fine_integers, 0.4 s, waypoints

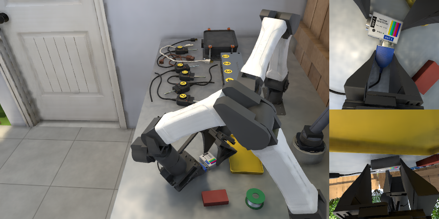R 302 64 17, 54 44 -72, -63 78 1, 61. L 344 119 18, -33 -29 -90, -71 70 4, 33. Camera 313 694 683, 17 -78 -60, -98 -17 -6
30165,6385,1737,-8014,22591,3320,6118,34394,11878,1835,10492,-24868,1965,3291

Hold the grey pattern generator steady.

29869,6548,1777,-9141,22246,3378,5118,33811,11930,1828,8955,-25598,2207,2291
